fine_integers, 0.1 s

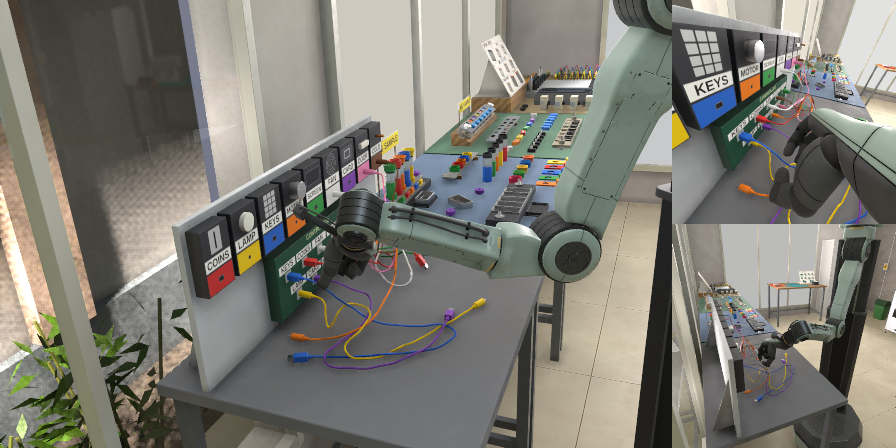R 536 -309 996, 35 -31 -88, -65 -76 1, 10, tips 22 35 129, 24 78 131, 8 52 89, -13 49 80. Base. Camera 825 767 1550, -26 -89 -36, -95 31 -8
53587,-30946,99600,27060,-10047,6724,1042,2214,3530,12889,2369,7751,13091,828,5213,8942,-1343,4857,7956,0,0,0

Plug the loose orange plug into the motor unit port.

55458,-30347,96685,27041,-10351,6691,1090,2232,3499,12899,2324,7712,13139,829,5206,8892,-1345,4856,7967,-2,0,-1
